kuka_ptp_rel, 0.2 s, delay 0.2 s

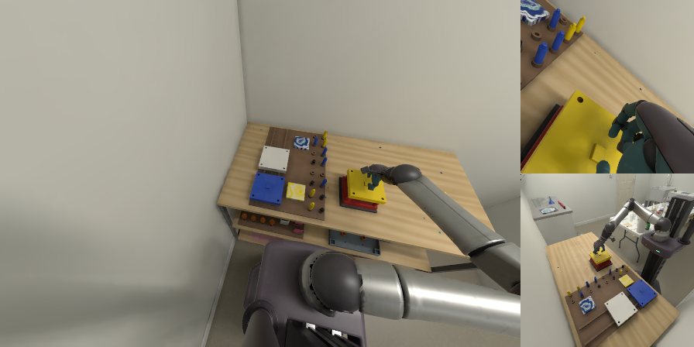R joints 87 77 80 110 75 -47 -144, 504 -228 123, -4 -6 -100, 100 -9 -3, 19, tips 17 23 107, 17 71 108, 6 44 74, -10 40 64, -22 40 58. Torso joints 727. Base. Camera 10 166 800, 54 12 -83, 21 -98 0

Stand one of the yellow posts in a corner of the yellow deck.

PTP_REL {A1 0.16, A2 -0.24, A3 0.14, A4 0.16, A5 0.27, A6 -0.02, A7 -0.04}
GRIP(18.7)
